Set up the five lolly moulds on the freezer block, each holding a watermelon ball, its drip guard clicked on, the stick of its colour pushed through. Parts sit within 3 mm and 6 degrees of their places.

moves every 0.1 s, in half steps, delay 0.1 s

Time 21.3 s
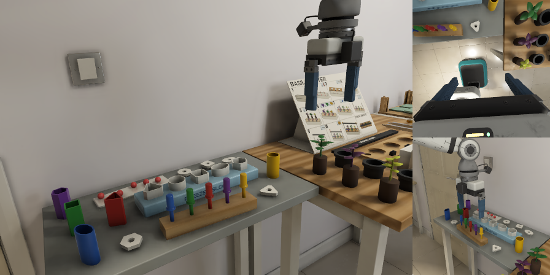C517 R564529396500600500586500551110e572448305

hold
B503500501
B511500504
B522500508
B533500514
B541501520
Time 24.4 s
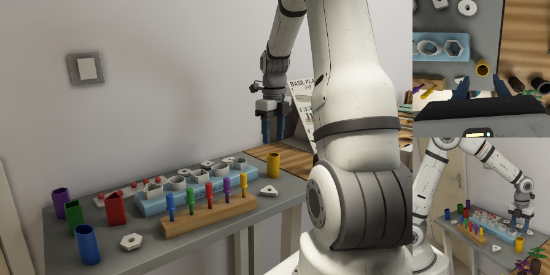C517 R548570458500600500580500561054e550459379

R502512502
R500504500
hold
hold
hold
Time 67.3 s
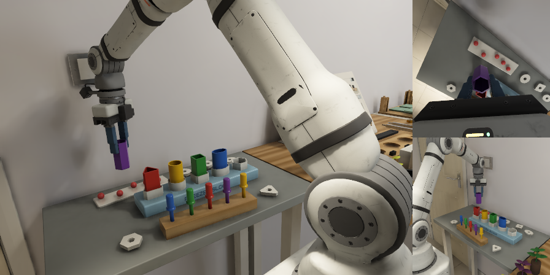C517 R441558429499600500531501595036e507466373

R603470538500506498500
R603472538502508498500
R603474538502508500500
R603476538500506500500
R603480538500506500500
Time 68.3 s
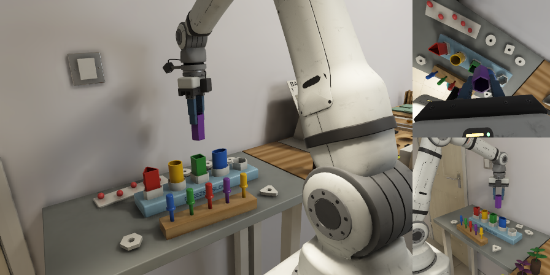C517 R493548449499600500542501591036e533457371

R599530536502506500500
R593546533502506500500
R574562527500504498500
R551570520500504498500
R528566511
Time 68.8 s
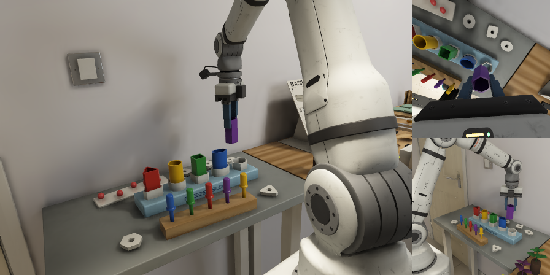C517 R517556458499600500546501589036e539458377

R515554504502504500500
R506536499
R502522500
R498508500
hold
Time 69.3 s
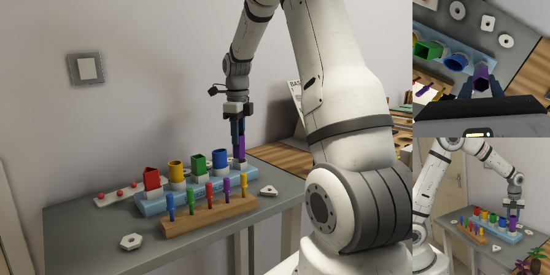C517 R521569459500600500548500588036e540461382

hold
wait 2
R502506500
R504514501
R502522502
R500522500
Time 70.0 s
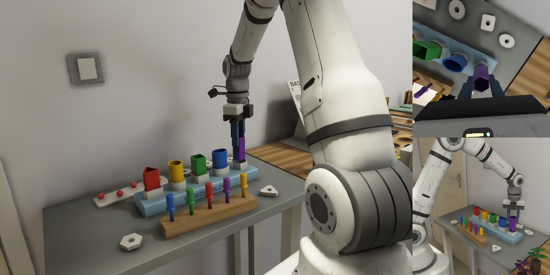C517 R521570460500600500548500588036e540461383

R500522498
R500522500
R500520500
R500518500
R500512500
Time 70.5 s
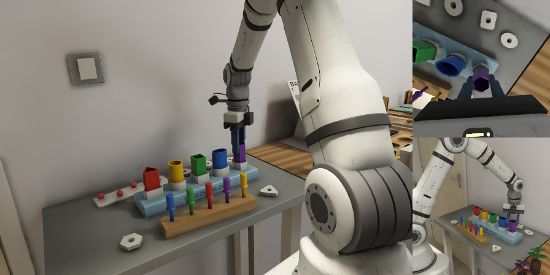C517 R521576460500600500548500588036e539463386

R500508500
hold
hold
R500502500500500500511
hold
R500500500
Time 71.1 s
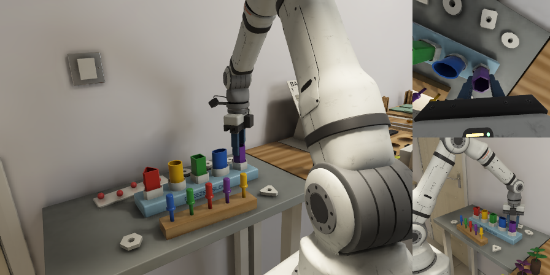C517 R521578460500600500548500588036e539464387

hold
hold
hold
hold
R500478500
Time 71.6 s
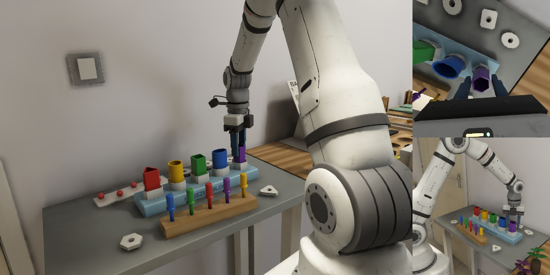C517 R521578460500600500548500588047e539464387

R500456500
R498444500
R492448499500500500481
R480460498500498500500
R463470494500498502500
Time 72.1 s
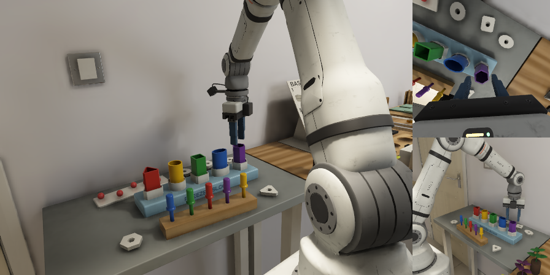C517 R520567460500600500548500588044e539461382

R433480492500498504500
R404490490502498504500
R388502488502496504500
R383510486502496504500
R385514486503496506500
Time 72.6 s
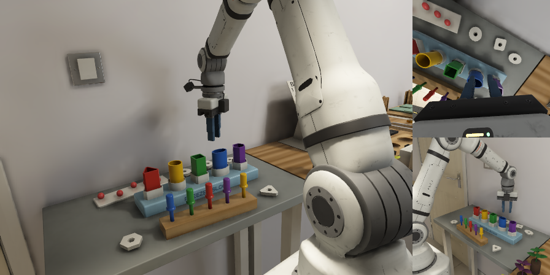C517 R499564457497600502546500589028e533461380

R385518486503496506500
R388522488503496506500
R388528488501496506500
R390532487501496506500
R392538487503496506500
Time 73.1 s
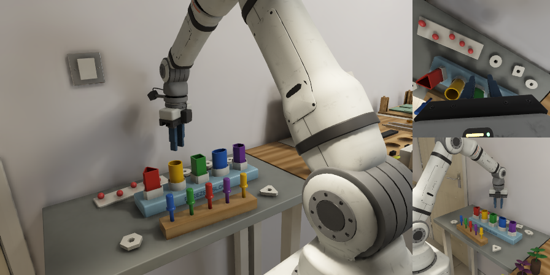C517 R471570453493600503543500590028e521465383

R398550488503496506500
R408560489502496504500
R431562492502498504500
R455556495502498504500
R479542496
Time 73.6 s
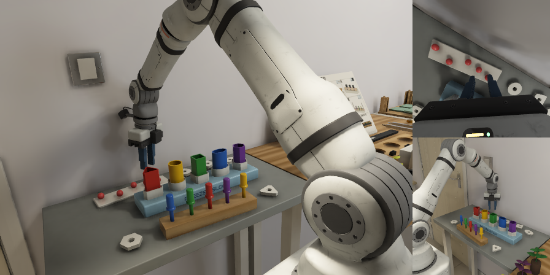C517 R448583450490599505540499591028e507475387

R494530499
R500516500
hold
hold
hold
hold
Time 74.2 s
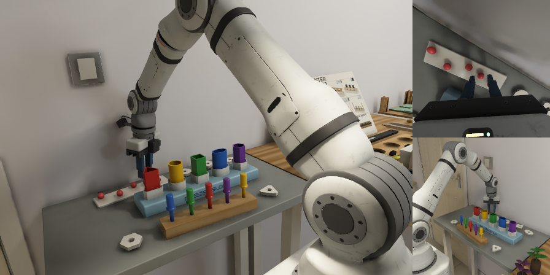C517 R446589450489599506540499592028e504478389

R498510500
R498522500
R498530500
R500530500
R500522500
R500514500500500502488
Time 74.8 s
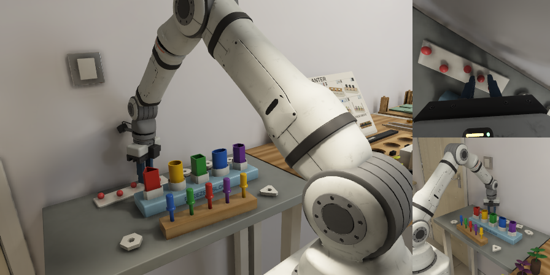C517 R446594450489599505540499592028e502481391

hold
R502502500
hold
hold
hold
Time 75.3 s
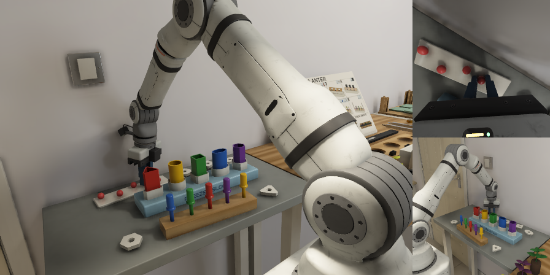C517 R446596450488599506540500592019e502481392

hold
R500478500
R502452500500500498500
R508418497500500498500
R519402494498500496500
R541400491497500494500
R563414486497500492500
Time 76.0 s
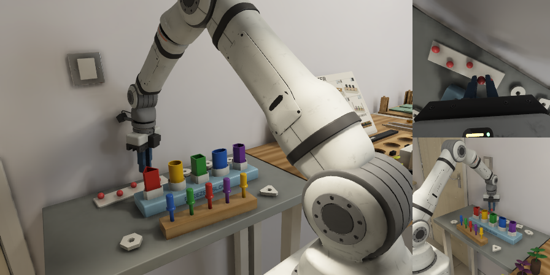C517 R448582450490599505540500592019e506475387

R586440479495500493500
R602462473495500493500
R611484472497500492500
R611494472497500492500
R600500476497500492500
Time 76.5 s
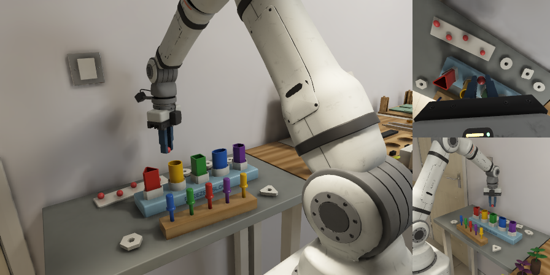C517 R469568445495600502540500592019e520463378

R586500479497500494500
R561500485
R539500489
R520500496498500498500
hold
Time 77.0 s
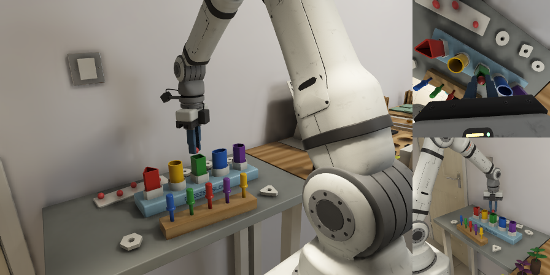C517 R488568441499600501540500592019e529458373

R502500500500500498500
hold
hold
hold
R500506500
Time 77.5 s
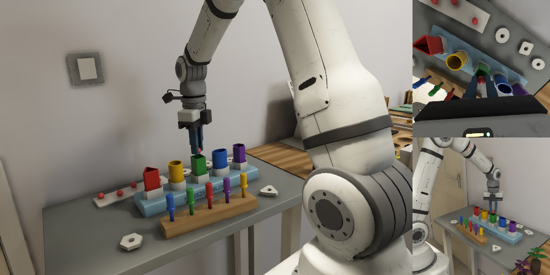C517 R490568440500600500540500592019e529458373

R498514498500500498500
R500516498
R500512500500500500509
hold
R500502500
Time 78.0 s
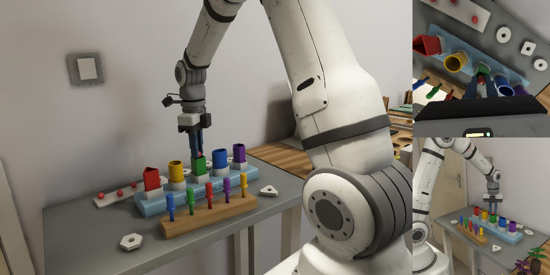C517 R489571440500600500540500592019e528459374

hold
hold
hold
R500500500
hold
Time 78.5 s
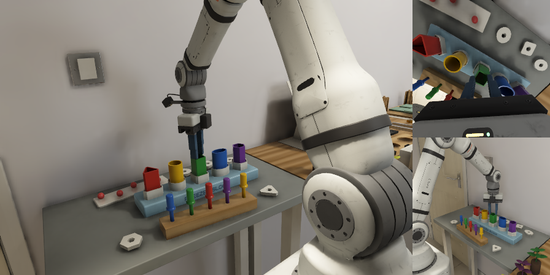C517 R489571440500600500540500592028e528459374

R500496500500500500506
R500484500
R496472500
R490468499
R475472497
R449480494
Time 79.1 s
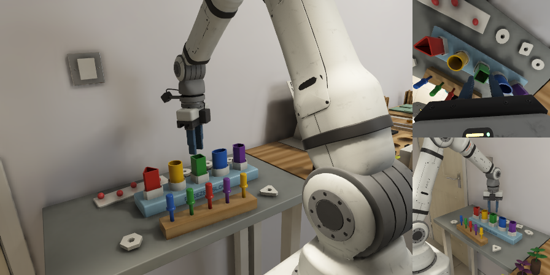C517 R489567440500600501540499592034e529458372

R420488492
R398500490
R388512490
R386522490
R386530488
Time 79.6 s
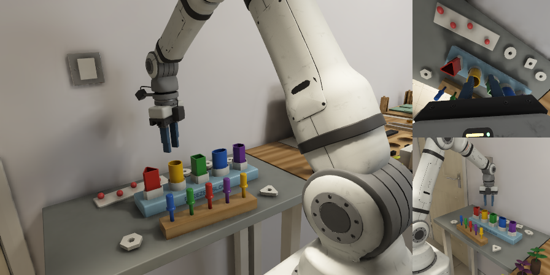C517 R468565438501600500540499592034e520462374

R388536490
R390544489
R398554490
R410564491
R435568494
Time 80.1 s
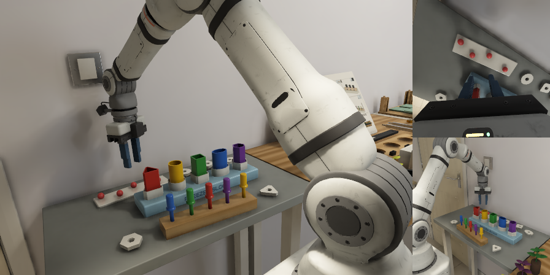C517 R441575435501600500540499592034e502473380

R459564497
R482548498
R492532499
hold
R500504500
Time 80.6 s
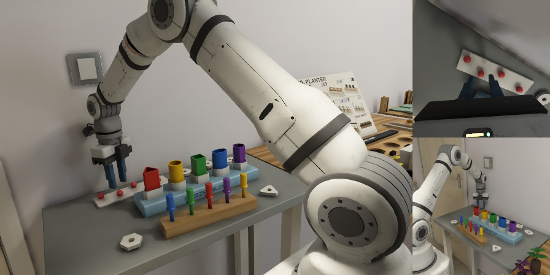C517 R430588434500600500540500592034e493482383

hold
hold
hold
R500510500
R500520500
R500530500
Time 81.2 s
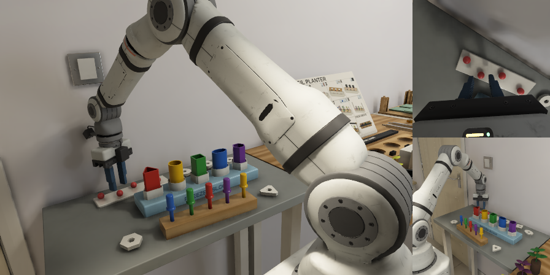C517 R430590434500600500540500592034e492483383

R500528500
R500522498
R500512500500500502483
R500506500
hold
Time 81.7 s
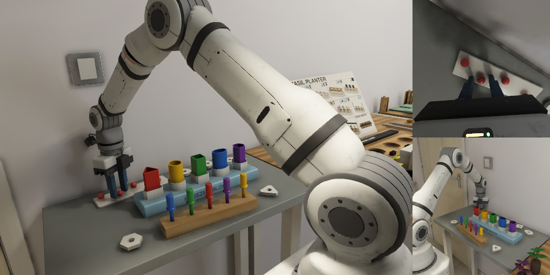C517 R430596434499600500540500592034e491485385

hold
R500500498
hold
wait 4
R500478500
R502452500
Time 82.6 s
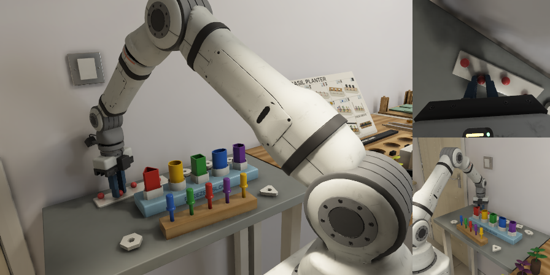C517 R430596434499600500540500592019e491485385

R510420497
R519404492
R534404484
R551418476
R572442465
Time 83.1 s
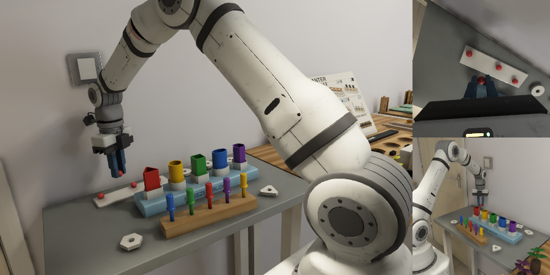C517 R434578432499600501540500592019e498475379

R586462459
R585480457
R574488463
R555494473
R536496483
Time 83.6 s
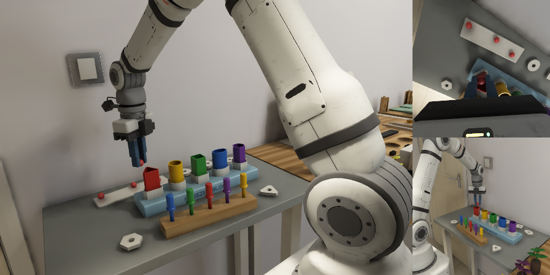C517 R453568423499600501540500592019e513462369

R517498492
hold
hold
hold
R500500500
hold
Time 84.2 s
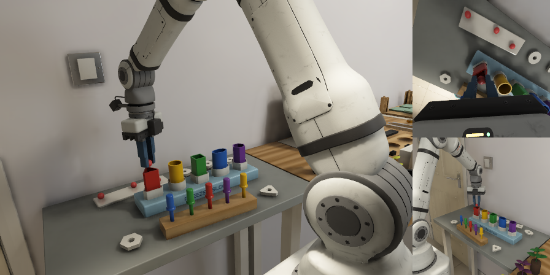C517 R458568421499600500540500592019e516460367

hold
R500508500
R500516500
R500516500
R500510500500500500509
R502504500
R502504500
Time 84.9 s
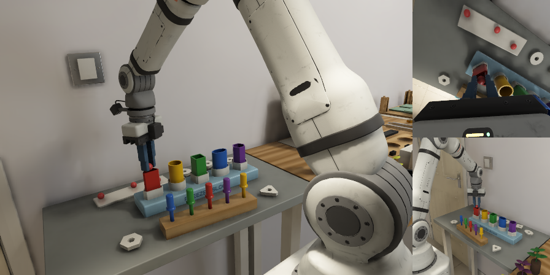C517 R458571421499600500540500592022e515461368

hold
R500500500
hold
hold
hold
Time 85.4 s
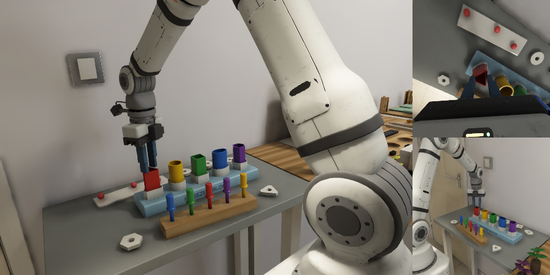C517 R458571421499600500540500592028e515461368

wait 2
R500488500
R498478500
R494476501
R488482503
R473488507
R453492512500500502500
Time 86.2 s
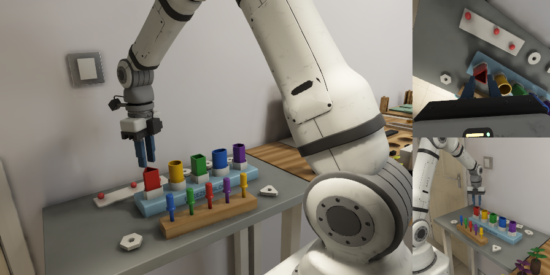C517 R457567421499600500540500592028e516460367

R424502519503500506500
R404514526503500508500
R393526527503500508500
R394534527503500508500
R400548526505500507500
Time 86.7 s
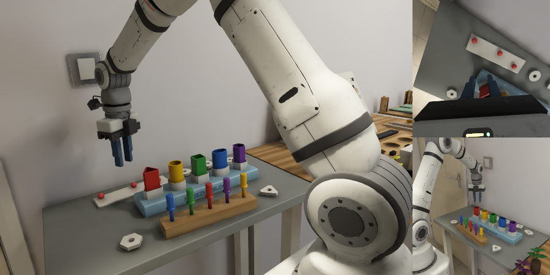C517 R438569426496600502540500592028e505468373

R412562525505500507500
R434572518503500508500
R457570511503500508500
R480554504
R492536501
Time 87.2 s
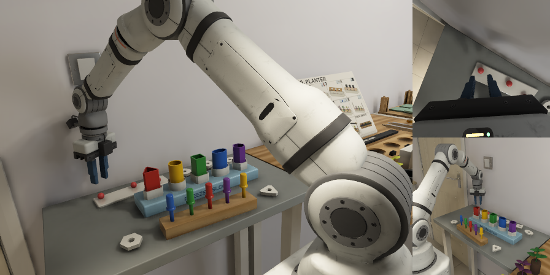C517 R418584431490599504540500592028e491482380

R498518500
hold
hold
hold
hold
R500512500500500502500
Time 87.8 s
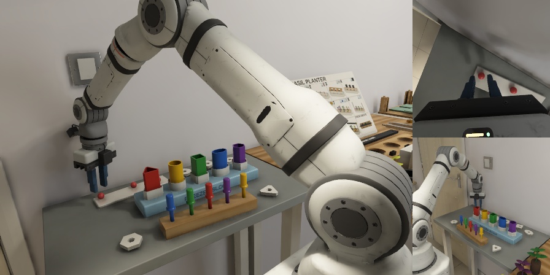C517 R417589431489599505540500592028e489484381

R500524500
R502532500
R500528502
R500520500
R500514500500500500489
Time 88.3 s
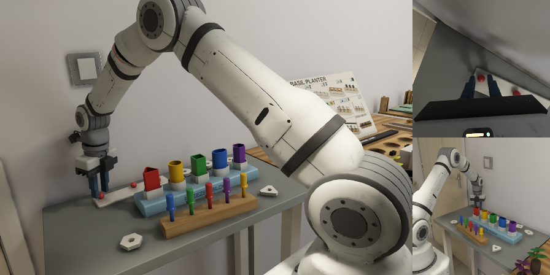C517 R417594431488599505540500592028e488486382

hold
R502504500
hold
hold
R500500500
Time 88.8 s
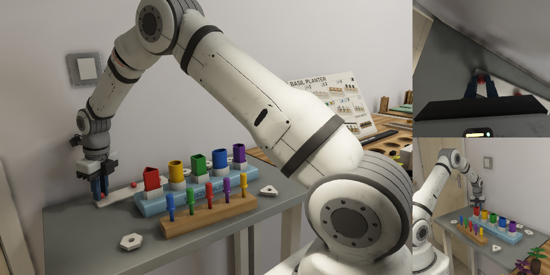C517 R417596431488599505540500592019e487487382

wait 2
R500478500
R504454500500500498500
R516424500
R532410498500500496500
R554410499497500494500
R574424497497500494500
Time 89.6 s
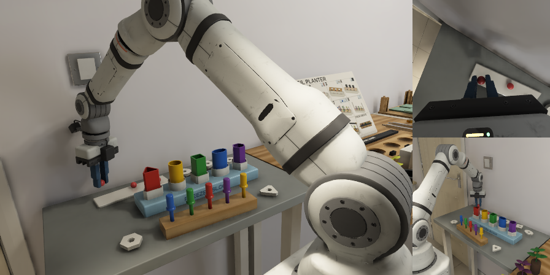C517 R420583431489599505540500592019e492480379

R592444497497500494500
R604462497497500494500
R608478497497500492500
R611488499497500492500
R612492496497500492500
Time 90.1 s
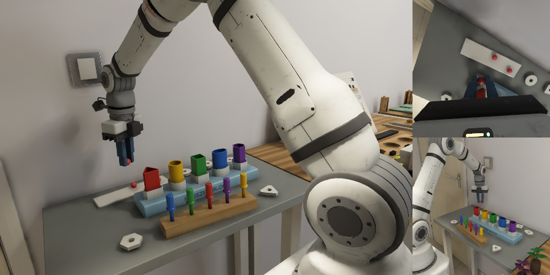C517 R443570431494600503540500592019e507467374

R610492497497500494500
R600494498497500494500
R585496500
R560498499498500496500
R538498499
